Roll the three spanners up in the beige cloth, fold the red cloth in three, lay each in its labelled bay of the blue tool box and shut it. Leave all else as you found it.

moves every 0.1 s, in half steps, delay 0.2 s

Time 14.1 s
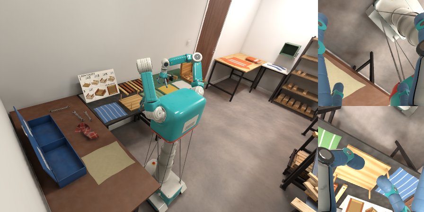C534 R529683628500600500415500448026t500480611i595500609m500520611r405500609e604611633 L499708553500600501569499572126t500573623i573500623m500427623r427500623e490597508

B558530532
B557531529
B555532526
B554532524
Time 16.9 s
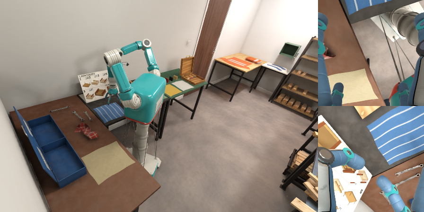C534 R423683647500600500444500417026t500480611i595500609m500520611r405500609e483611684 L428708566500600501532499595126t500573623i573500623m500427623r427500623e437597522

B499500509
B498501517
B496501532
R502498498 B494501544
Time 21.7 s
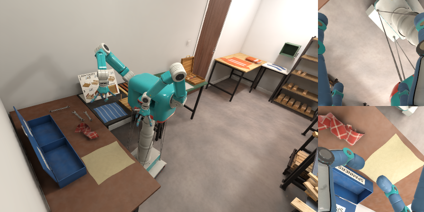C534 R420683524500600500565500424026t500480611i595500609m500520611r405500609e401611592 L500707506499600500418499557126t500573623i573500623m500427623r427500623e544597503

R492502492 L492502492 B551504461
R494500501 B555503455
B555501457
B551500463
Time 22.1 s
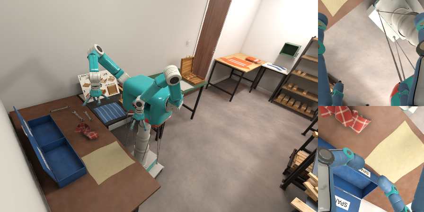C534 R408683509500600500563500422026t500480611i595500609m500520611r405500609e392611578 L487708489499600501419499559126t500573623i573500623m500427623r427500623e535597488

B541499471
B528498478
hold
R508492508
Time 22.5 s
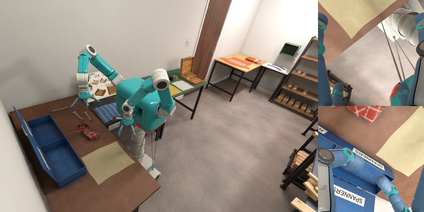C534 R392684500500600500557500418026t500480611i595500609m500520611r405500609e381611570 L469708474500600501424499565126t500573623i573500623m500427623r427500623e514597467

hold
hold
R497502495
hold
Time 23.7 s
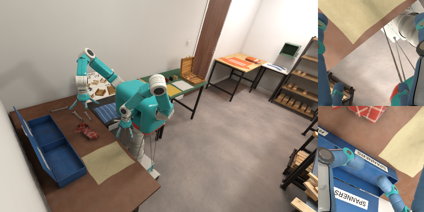C534 R392690500500600500556500417026t500480611i595500609m500520611r405500609e378619570 L469714474499600501425499566126t500573623i573500623m500427623r427500623e513603462

R502540502e485556497 L502540502e501550479
R502536502e485556499 L502536502e503548479
R500536502e483558498 L500536502e503550477
R500536502e481562498 L500536502e504554472
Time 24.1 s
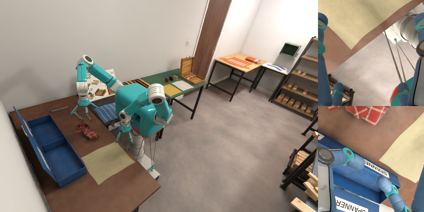C534 R392701500500600500556500417026t500480611i595500609m500520611r405500609e373635569 L469726474499600501425499566126t500573623i573500623m500427623r427500623e513618455

R502526502e483560498 L500526500e514550472
Re485542499 Le513530483
hold
hold
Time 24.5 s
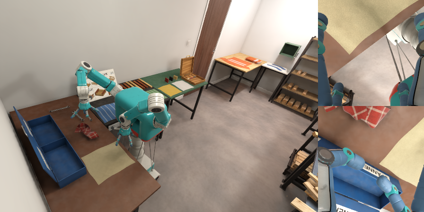C534 R392707500500600500556500417026t500480611i595500609m500520611r405500609e370645569 L469732474499600501425499566126t500573623i573500623m500427623r427500623e515626451

hold
hold
hold
Li503500499r497500499
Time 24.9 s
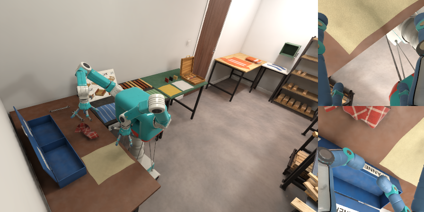C534 R392707501500600500556500417026t500480611i595500609m500520611r405500609e369647569 L469731474499600501425499566126t500573623i573500623m500427623r427500623e515627450

Li511500495r489500495
Li514500492r486500492
Li518500489r482500489
Li513500490r487500490
Li510500492r490500492
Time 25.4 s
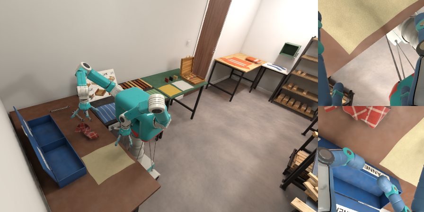C534 R392707501500600500556500417026t500480611i595500609m500520611r405500609e369647569 L469731474499600501425499566126t500573623i581500619m500427623r419500619e515627450

hold
Li503500498r497500498
R497500505500496500500 L502500500500504500500t500497500m500503500
R480518531500474500500 L511504487500530500500t500488500m500512500
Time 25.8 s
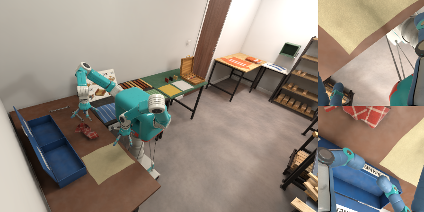C534 R392707501500600500556500417026t500480611i595500609m500520611r405500609e369647569 L469731474499600501425499566126t500573623i595500609m500427623r405500609e515627450

R459540563500450500500 L520508473500558500500t500488500m500512500
R448550577500438500500 L525512468500572500500t500490500m500511500
R448550577500434500500 L525512468500576500500t500493500m500511500e533528454
R450550577502434500500 L527512465500574500500t500495500m500511500e534528460
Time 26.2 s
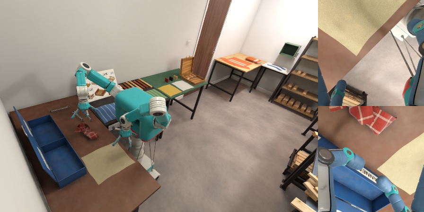C534 R386713509500600500575500434026t500480611i595500609m500520611r405500609e364654581 L472733470500600501447499585109t500561624i596500608m500439624r404500608e520632442

R448550579502434500500 L527512465498574500500t500495500m500511500e538530459
R446550580500434498500 L525512464498576500500t500494500m500511500e538532461
R448550577500434498500 L525512466500576500500t500493500m500511500e539532464
R448552579502434500500 L527514465500576500500t500492500m500511500e542532468
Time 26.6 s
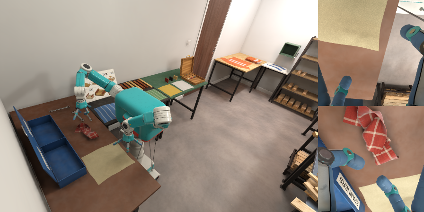C534 R376723524500600500596500472026t500480611i595500609m500520611r405500609e362661595 L477736463500600500494500600092t500555624i596500609m500450624r404500609e526637435

R450550577500434500500 L527512465500574500500t500492500m500512500e541530472
R448550577500434500500 L525512466500576500500t500492500m500511500e542530476
R446550578500432500500 L525512466500576500500t500492500m500506500e541530481
R448552577500432500500 L525512464498576500500t500488499m500504499e540528485
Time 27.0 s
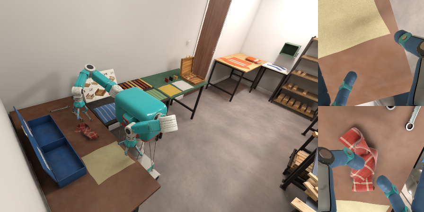C534 R364735541500600500598500521026t500480611i595500609m500520611r405500609e366669613 L483739455500600501549500587070t500546624i596500609m500463624r404500609e535644428

R448550577500434500500 L525512464498576500500t500497499m500506498
R448550577500434500500 L525512466500574500500t500488496i498500502m500520493r502500502
R450550577500436500500 L525512464500576500500t500495500i500500499m500500501r500500499
R460552560500448500500 L525512464498576500500t500490498i499500501m500510497r501500501
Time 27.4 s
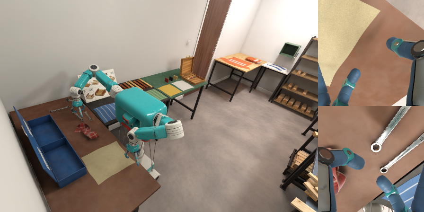C534 R352747558500600500576500565026t500480611i595500609m500520611r405500609e372673625 L488743447499600500589500546051t500535623i596500609m500470623r404500609e545650424

R472550541500464500500 L525512466498576498500t500500502i501500499m500491503r499500499e534520496
R484532522500480500500 L525514464500576498500i503500498r497500498e533516499
L525512466500572500500i502500498r498500498e535522500
L517506478500548500500e526520498
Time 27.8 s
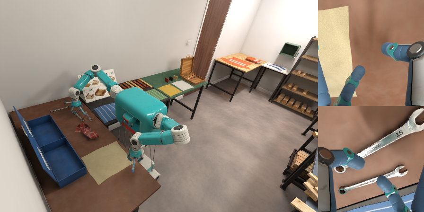C534 R343759571500600500545499589026t500480611i595500609m500520611r405500609e374674629 L494746439500600500600500491034t500526622i594500610m500479621r406500610e554656422

hold
hold
hold
R502498500
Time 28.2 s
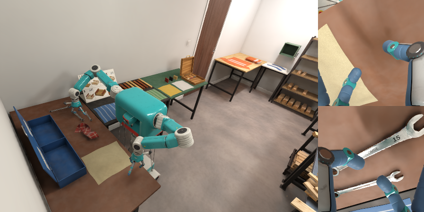C534 R342760572500600500543500590026t500480611i595500609m500520611r405500609e374674628 L497748434500600500590500457045t500529623i596500609m500471623r404500609e559660422

hold
hold
L500496502
hold
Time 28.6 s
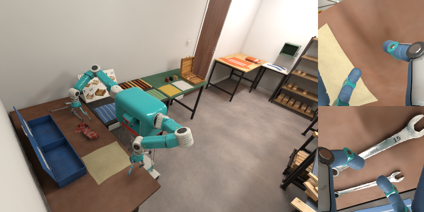C534 R342760572500600500543500590026t500480611i595500609m500520611r405500609e374674628 L497748434500600500590500457045t500529623i596500608m500471623r404500608e559660422

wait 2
R500516500500498500500
R500536500
R498544500500498500500
R498540500
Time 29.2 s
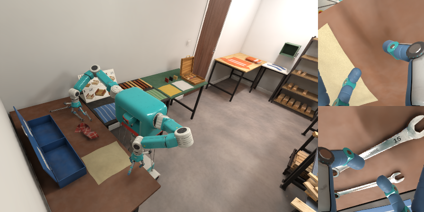C534 R342762572500600500542500591026t500480611i595500609m500520611r405500609e374674628 L497748434500600500590500457045t500529623i596500608m500471623r404500608e559659422

R500532502
R502526500
R500522500
R500516502
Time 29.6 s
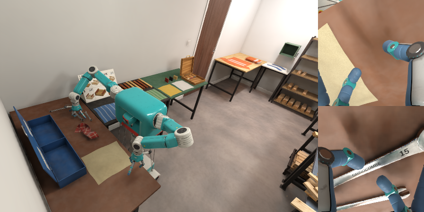C534 R342771572500600500542500591026t500480611i595500609m500520611r405500609e370676624 L497748434500600500590500457045t500529623i596500608m500471623r404500608e559659422

R500508502
hold
hold
hold
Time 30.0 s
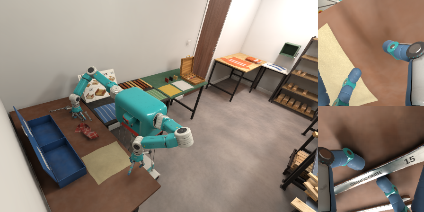C534 R341774572500600500542500591026t500481610i595500609m500520611r405500609e369677622 L497748434500600500591500457045t500529623i596500608m500471623r404500608e559659422

Rt500504501i501500499m500496501r499500499
hold
Rt500504501m500496501
Rt500503501m500495501
Rt500503500m500495500
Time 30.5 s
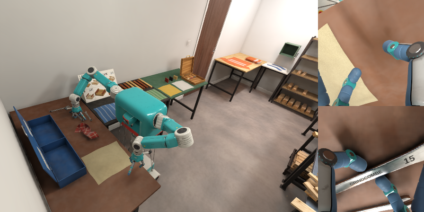C534 R342774572500600500542500591020t500484610i595500610m500517611r405500610e369677622 L497748434500600500591500457045t500529623i596500608m500471623r404500608e559659422

Rt500503500m500495500
Rt500499500m500499499
Rt500502498i499500500m500495497r501500500
Rt500505496i497500503m500491494r503500502
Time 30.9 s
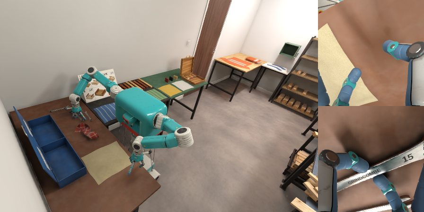C534 R342774572500600500542500591014t500487611i595500610m500514611r405500610e369677622 L497748434500600500590500457045t500529623i596500608m500471623r404500608e559659422

Ri495500504r505500504
R500496502t500506497i494500505m500491495r506500505
R500488502r506500505
R500478500t500504499m500494497
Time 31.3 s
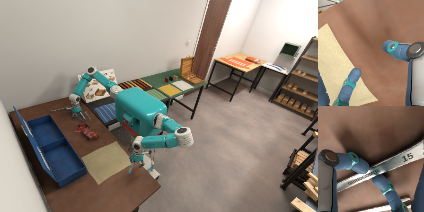C534 R342774572500600500542500591011t500487609i593500611m500512610r408500612e369677622 L497748434500600500590500457045t500529623i596500608m500471623r404500608e559659422

R500468500t500502499m500496498r502500502
R502454500i499500501r499500499
R502440500
R500446500t500505497m500494497
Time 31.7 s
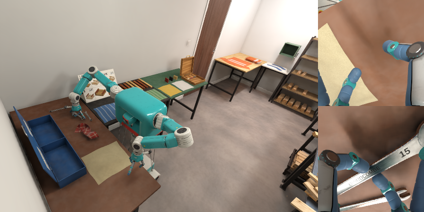C534 R341769572500600500542500591011t500487611i588500615m500512610r413500616e370676624 L497748434500600500590500457045t500529623i596500608m500471623r404500608e559659422

R500472502m500493496
Rt500506496m500492495r498500499
Ri499500501m500491495r499500499
Rt500507495i498500501m500490494
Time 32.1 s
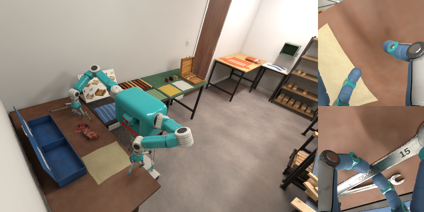C534 R342761572500600500542500591011t500488611i588500615m500512611r414500617e374674628 L497748434500600500590500457045t500529623i596500608m500471623r404500608e559659422

R513484485i498500502r501500500
R534464460i498500501r504500502
R550454439i497500502r506500503
R557456434t500505497i499500501m500494497r506500503
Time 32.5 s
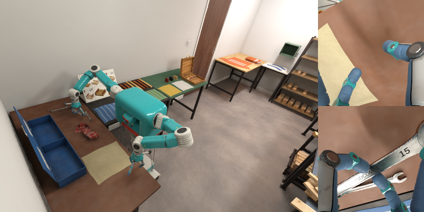C534 R344759569500600500542500591010t500488611i587500616m500511611r414500617e373674627 L497748434500600500590500457045t500529623i596500608m500471623r404500608e559659422

R558464431t500504497i504500497m500496498r503500501
R562474429500504500500i506500496r498500499
R567484425500508500500i505500496r496500498e466488440
R569492425500508500500t500505497i502500498m500495497e465484426
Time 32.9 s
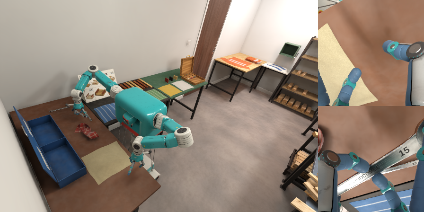C534 R356751554500600500542500591011t500488611i585500617m500512611r420500619e370673623 L497748434500600500591500457045t500529623i596500608m500471623r404500608e559659422

R571496422500508500500t500506496m500494496
R573498424500508500500m500493495r501500500
R571498422498508500500t500507495i502500498m500492495r502500501
R571498422498508500500t500508494i502500499m500491494r503500502
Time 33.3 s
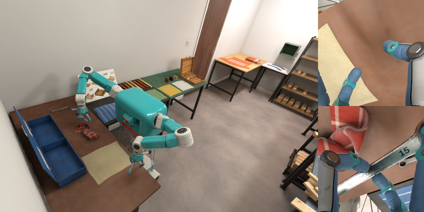C534 R373750535500600501548499588011t500488611i585500618m500512611r417500618e360670601 L497748434500600500590500457045t500529623i596500608m500471623r404500608e559660422

R573498422500508500500i502500499m500490494r504500502e487490386
R571496422500508500500i501500499r505500502e496490384
R571496422500508500500t500506496i501500499m500493496r503500501e505494386
R571498422498508500500t500504497i502500498m500495498r498500499e515498386
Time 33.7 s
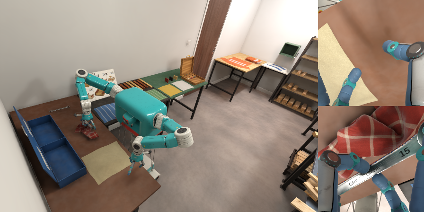C534 R389750518500600501553499585010t500488611i585500617m500511611r422500620e357669577 L497748434500600500590500457045t500529623i596500608m500471623r404500608e559659422

R573498422498508500500i501500499r494500498e522500390
R573500424500508500500t500505496r493500497e531502392
R572504426500506500500e538506397
R572508426498504500500t500506496i498500501m500493496e542512404
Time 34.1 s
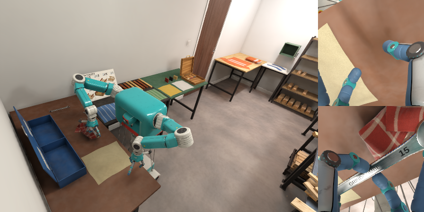C534 R403750503500600501557500582011t500488612i586500616m500512612r418500619e360668558 L497748434500600500591500457045t500529623i596500608m500471623r404500608e559659422

R572512426e551516407
R572516426t500507494i496500502m500491494r501500500
R572518428i496500502r502500501
R572520428t500508494i495500503m500490493r503500502
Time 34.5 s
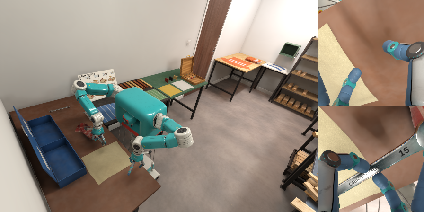C534 R419753487500600501559500580011t500488612i584500617m500512612r416500618e370671536 L497748434500600500591500457045t500529623i596500608m500471623r404500608e559660422

R572520428i495500503m500489493r505500502
R572522430
R565526436
R554530447i497500501r503500501
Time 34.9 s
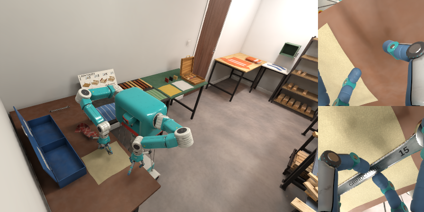C534 R437759469500600501560499580010t500488611i579500620m500512612r421500620e388679515 L497748434500600500590500457045t500529623i596500608m500471623r404500608e559660422

R539536463
R522540481
R510538491
R503530497
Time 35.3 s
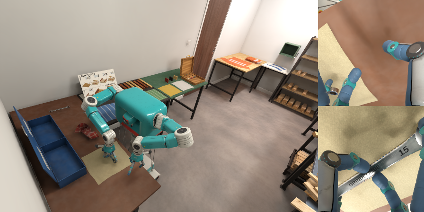C534 R445766460500600501560499580010t500488611i577500621m500512612r424500621e398685509 L497748434500600500590500457045t500529623i596500608m500471623r404500608e559660422

R502516500
R502508502t500506495m500494497
Rt500505496i501500500r496500499
Ri503500499r494500498
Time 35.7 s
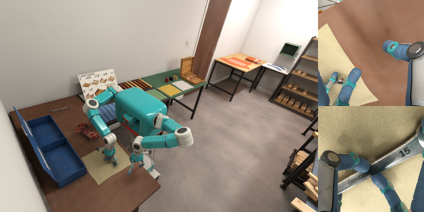C534 R446771459499600501559500580009t500488612i579500620m500510611r424500621e400690507 L497748434500600500590500457045t500529623i596500608m500471623r404500608e559659422

Ri504500498r493500497
R500504502
Ri502500499r496500498
hold
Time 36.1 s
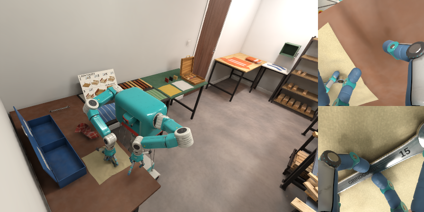C534 R446772459499600501559500580010t500488612i584500617m500511611r418500619e400690507 L497748434500600500590500457045t500529623i596500608m500471623r404500608e559660422

hold
Ri499500500m500495497r498500498
R500498502t500501497i503500498m500499498r496500497
R500494502t500495499i506500496m500506500r491500493
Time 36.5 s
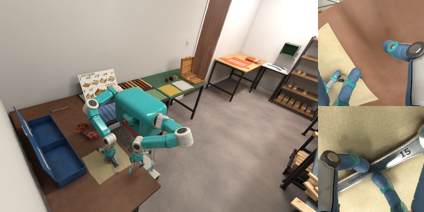C534 R446772459500600501559500580010t500488612i587500616m500511611r414500617e400690507 L497748434500600500590500457045t500529623i596500608m500471623r404500608e559660422

R498488502t500493500i507500495m500509500r491500493
R497464503t500493500i506500495r493500494
R493442506t500497500
R474440522i503500497
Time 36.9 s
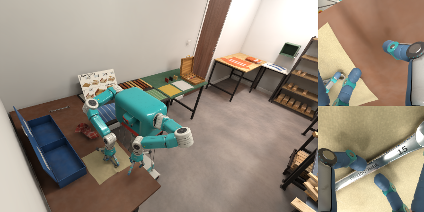C534 R446769459500600501560500580023t500481612i594500611m500518611r405500610e399688507 L497748434500600500590500457045t500529623i596500608m500471623r404500608e559660422

R452450540
R434460554i503500497
R423466560
R418470566e429464567
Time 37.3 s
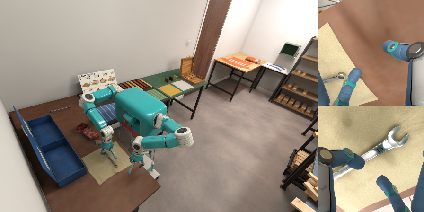C534 R438759465500600500559500580026t500480611i594500611m500520611r404500608e392681512 L497748434500600500590500457045t500529623i596500608m500471623r404500608e559660422

R418472566500502500500
R420474565502504500500
R419478568502506500500
R419484568500514500500
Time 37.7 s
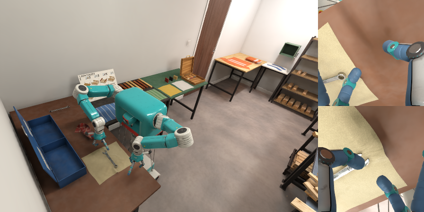C534 R418752481500600500561500580026t500480611i594500611m500520611r403500608e373672531 L497748434500600500590500457045t500529623i596500608m500471623r404500608e559660422

R419488570500524502500
R419492570502528502500
R421494569502528500500e468490593
R421496569500526500500
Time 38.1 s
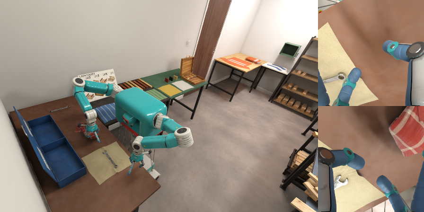C534 R400750496500600500572500569026t500480611i594500611m500520611r403500608e362670551 L497748434500600500590500457045t500529623i596500608m500471623r404500608e559660422

R421496569500526500500
R420496571500528500500
R419494570500528502500
R419496570502528502500
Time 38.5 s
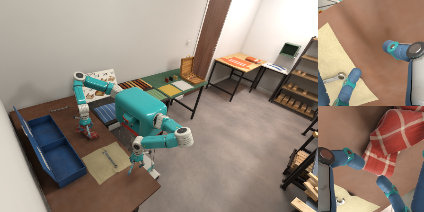C534 R384750509500600500583500555026t500480611i594500611m500520611r403500608e358669568 L497748434500600500590500457045t500529623i596500608m500471623r404500608e559660422

R421496569502526500500
R419496570500526500500e513500583
R419496570500528500500
R425496566500528502500
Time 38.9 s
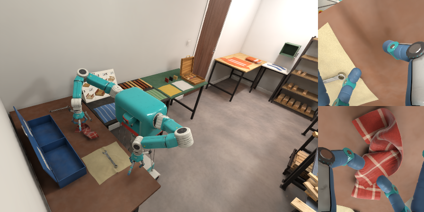C534 R366749524500600500593499536026t500480611i594500611m500520611r403500608e358670589 L497748434500600500590500457045t500529623i596500608m500471623r404500608e559660422

R427498566500520502500
R428502563500482500500
R432502561500442500500
R435502558500426500500
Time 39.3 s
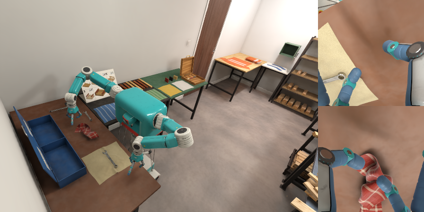C534 R349749539500600500597500522026t500480611i594500611m500520611r403500608e361672605 L497748434500600500590500457045t500529623i596500608m500471623r404500608e559660422

R437504555500422500500
R439506557500422500500
R441506554500422498500
R439506555500422498500
